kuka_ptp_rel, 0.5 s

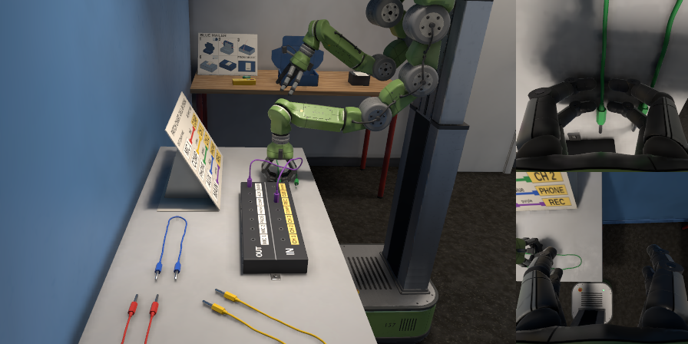R joints -6 -57 89 92 38 -115 133, 457 -160 258, 50 5 -87, 2 -100 -5, 126, tips 18 -74 147, 18 74 147, -18 74 147, -18 -74 147. L joints -5 -3 35 63 39 -117 41, 497 158 -3, 0 0 -100, -100 6 0, 15, tips 18 16 130, 18 -15 130, -18 -15 130, -18 15 130. Torso joints 765. Base. Camera 660 1530 678, -6 -90 -43, -100 5 3

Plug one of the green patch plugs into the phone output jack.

R: PTP_REL {A1 0.00, A2 0.06, A3 0.02, A4 -0.08, A5 0.01, A6 -0.01, A7 0.01}
L: PTP_REL {A1 0.01, A2 0.05, A3 -0.02, A4 -0.05, A5 0.00, A6 0.01, A7 -0.01}
L: GRIP(3.2)
L: SET_thumb({thumb_x 0.0, thumb_y -5.5, thumb_z -0.9})
L: SET_index({index_x 0.0, index_y 7.1, index_z -0.7})
L: SET_middle({middle_x 0.0, middle_y 6.9, middle_z -0.5})
L: SET_ring({ring_x 0.0, ring_y -7.2, ring_z -0.7})
